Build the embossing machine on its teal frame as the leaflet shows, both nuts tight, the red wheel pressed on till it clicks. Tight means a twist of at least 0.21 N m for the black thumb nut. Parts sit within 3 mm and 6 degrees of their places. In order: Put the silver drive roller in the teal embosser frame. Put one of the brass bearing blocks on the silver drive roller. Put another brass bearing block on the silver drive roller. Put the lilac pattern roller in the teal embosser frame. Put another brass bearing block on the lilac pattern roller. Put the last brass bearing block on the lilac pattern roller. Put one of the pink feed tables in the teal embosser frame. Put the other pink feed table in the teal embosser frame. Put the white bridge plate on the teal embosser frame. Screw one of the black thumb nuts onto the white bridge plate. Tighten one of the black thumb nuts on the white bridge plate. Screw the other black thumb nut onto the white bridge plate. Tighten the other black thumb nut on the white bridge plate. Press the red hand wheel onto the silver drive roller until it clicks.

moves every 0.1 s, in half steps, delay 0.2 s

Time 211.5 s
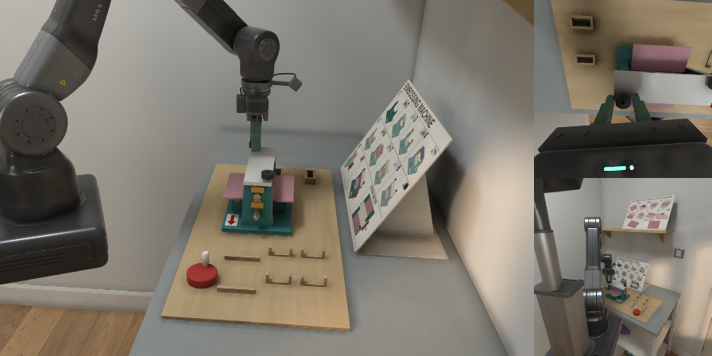C526 R496617529500600500507500400033e439489505

hold
hold
hold
hold
R498498498500508500500
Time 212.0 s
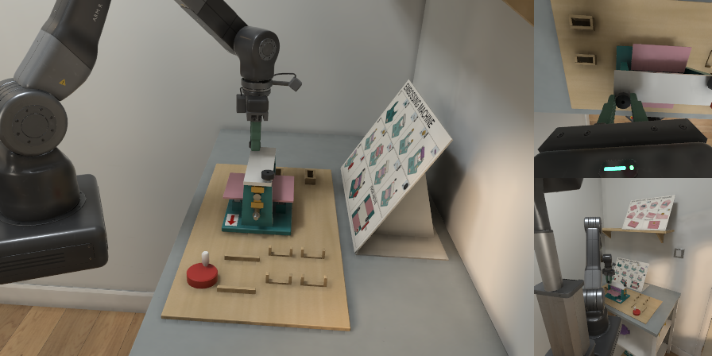C526 R496617529500600500507500400025e439489505

R498498498500544500500
R498498498500582500500
R498498498500600500500
R498498498500602500500
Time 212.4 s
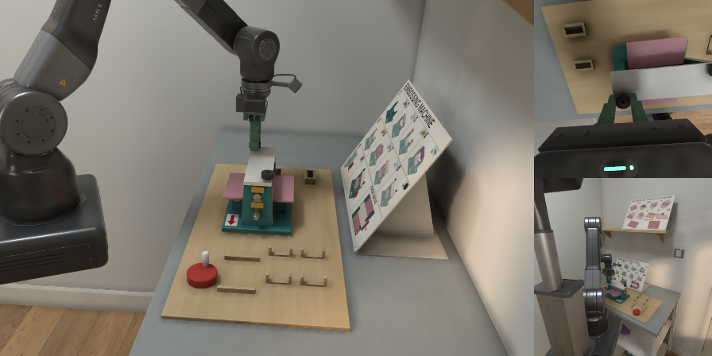C526 R496617529500600500484500401025e439489505

R498498500500602500500
R498498500500604500500
R498498500500604500500
R498498500500602500500
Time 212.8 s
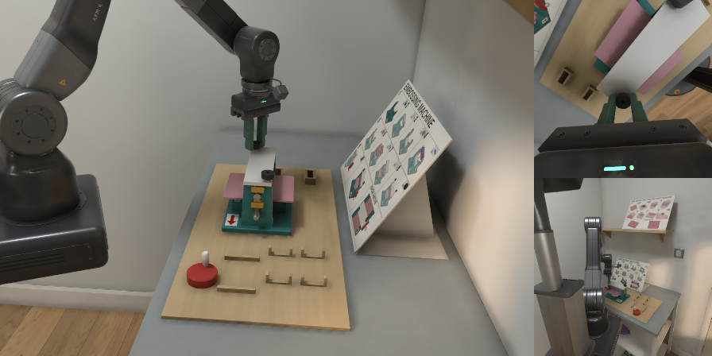C526 R496617529500600500419500441025e439489505

R498498500500602500500
R500498500500604500500
R500498500500604500500
R500498500500602500500
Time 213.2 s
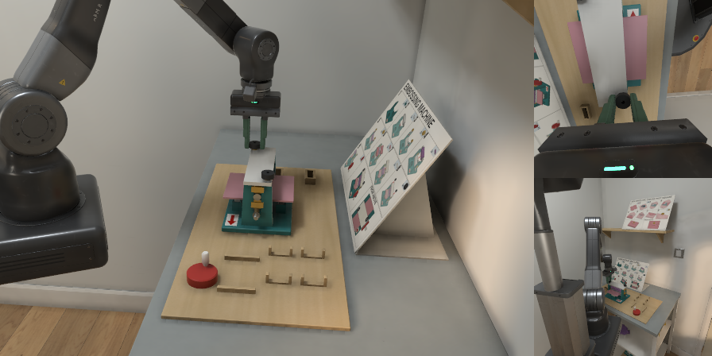C526 R496617528500600500401500516025e439489505

R500498500500602500500
R500498500500602500500
R500498500500602500500
R500498500500604500500
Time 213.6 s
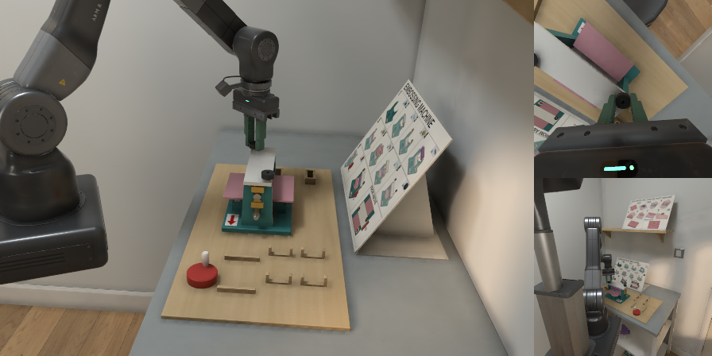C526 R496617529500600500441500581025e439489505

R500498500500604500500
R500498498502602500500
R500498498502602500500
R500498498502604500500
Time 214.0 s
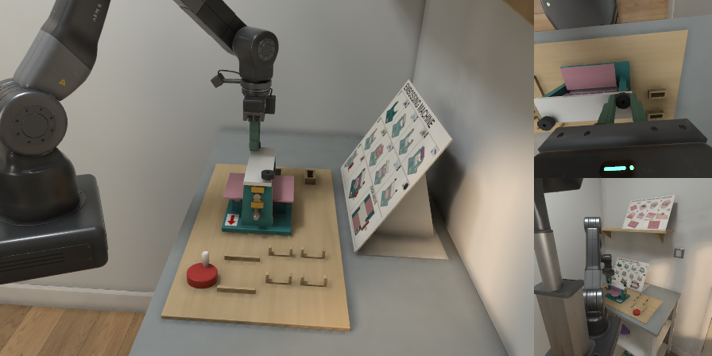C526 R496617529500600500516500599025e439489505

R500498498502604500500
R500498498502602500500
R500498498502602500500
R500498498500604500500
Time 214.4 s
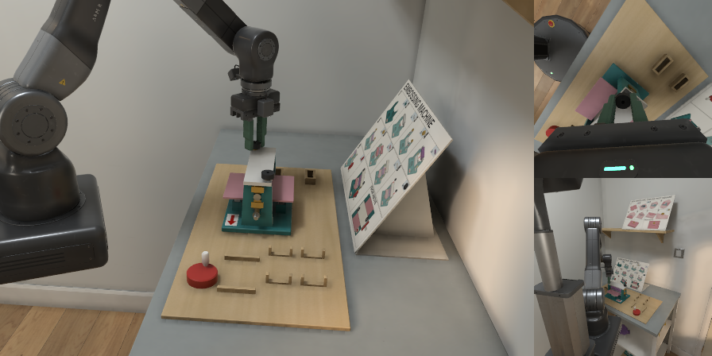C526 R496617529500600500581500559025e439489505

R500498498500604500500
R500498498500602500500
R500498498500602500500
R500498498500596500500
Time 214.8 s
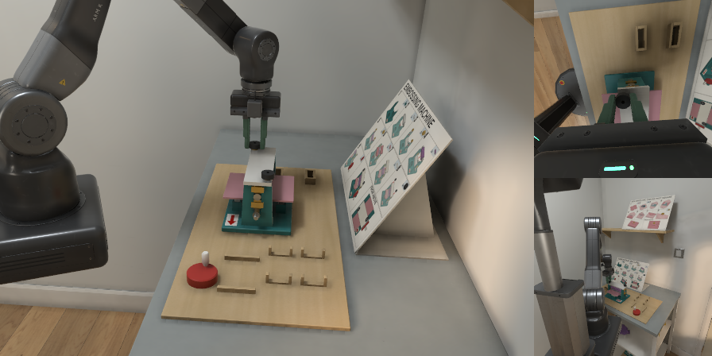C526 R496617529500600500599500484025e439489505

R498498498500560500500
hold
hold
R498498498500500500500
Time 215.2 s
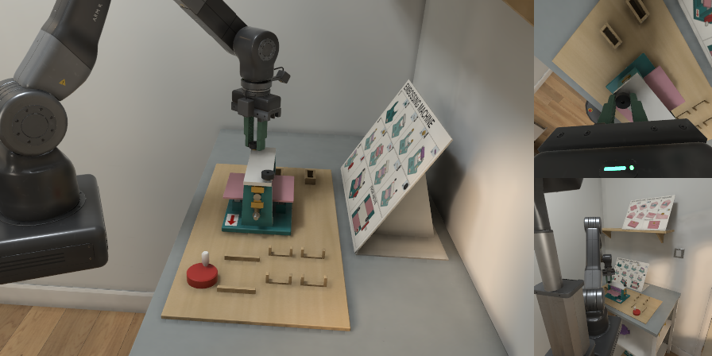C526 R496617529500600500575500434025e439489505

hold
R498498498500500500510
R498498498500500500508
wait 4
R500498498500494500500
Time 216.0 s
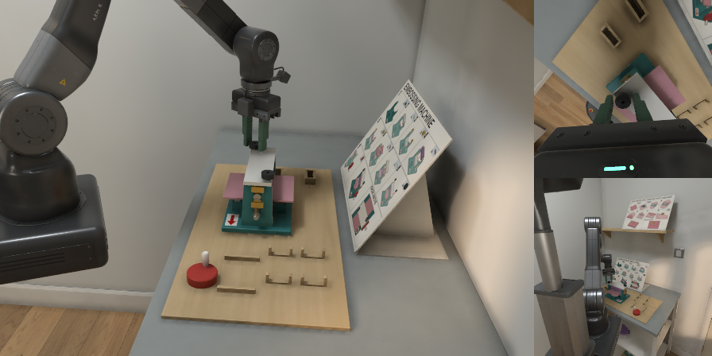C526 R496617529500600500575500434035e439489505

R500498498500456500500
R498498498500418500500
R498500500500400500500
R498500500502398500500
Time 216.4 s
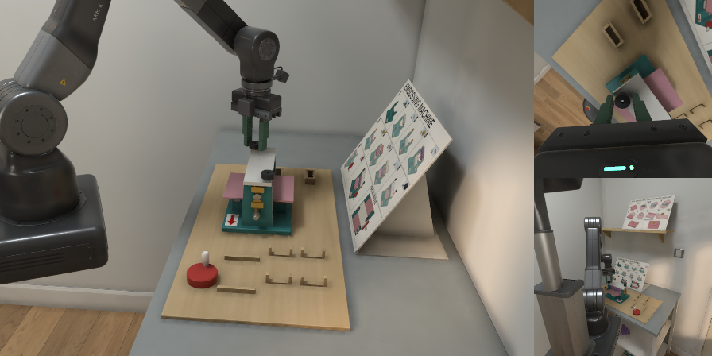C526 R496617529500600500584500446033e439489505

R498498498502398500500
R498498498500396498500
R498498498500396498500
R498498498500398500500
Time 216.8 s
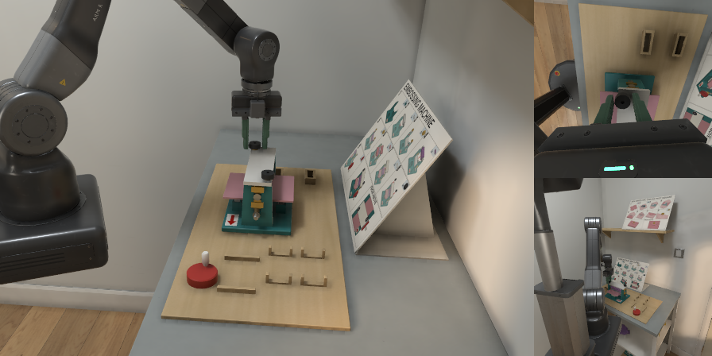C526 R496617529500600501598500519033e439489505

R498498498500398500500
R498498498500398500500
R498498498500398500500
R498498498500396500500
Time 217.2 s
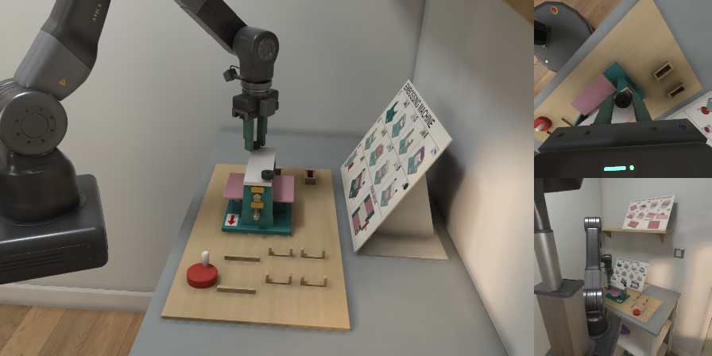C526 R496617529500600501556499583033e439489505

R498500500500396500500
R498500500500398500500
R498498498500398500500
R500498498500398498500
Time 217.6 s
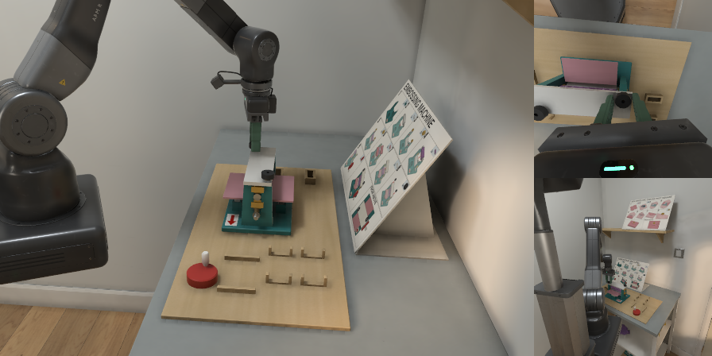C526 R496617529500600501480499598033e439489505

R500498498500398498500
R498498498500396500500
R498498498500396500500
R498498498500398500500
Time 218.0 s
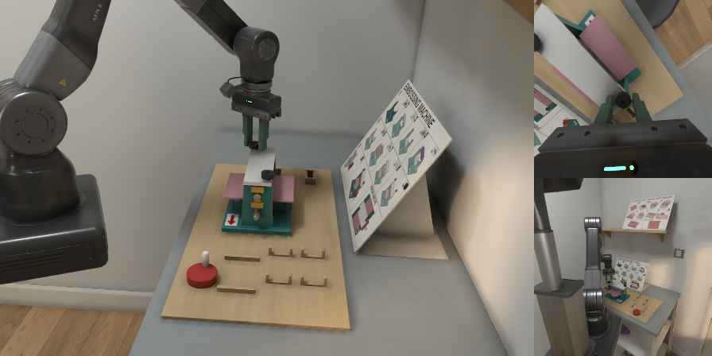C526 R496617529500600500417500556033e439489505

R498498498500398500500
R498500500500398500500
R498500500500398498500
R498498498500396498500
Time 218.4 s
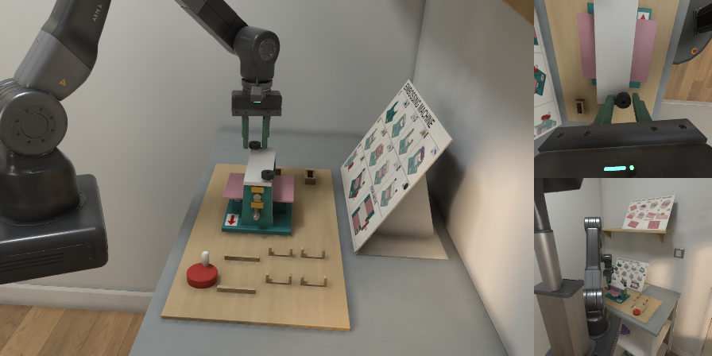C526 R496617529499600500402499481033e439489505

R498498498500396500500
R498498498500398500500
R498498498500398500500
R498498498500404500500
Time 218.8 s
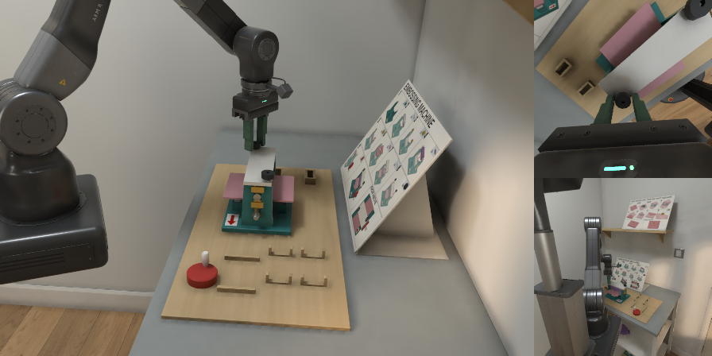C526 R496617529500600500445500417033e439489505

R498498500502440500500
hold
R500498498500498500500
hold
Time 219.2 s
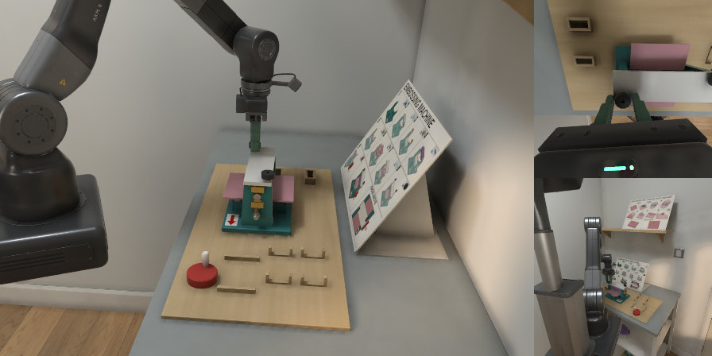C526 R496617529500600500506500400033e439489505

R498500498500500500467
hold
hold
hold
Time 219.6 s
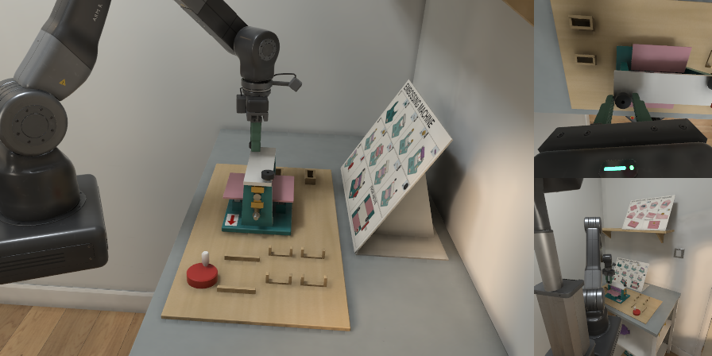C526 R496617529500600500507500400033e439490505

hold
hold
R498498498500508500500
R498498498500546500500
R498498498500586500500
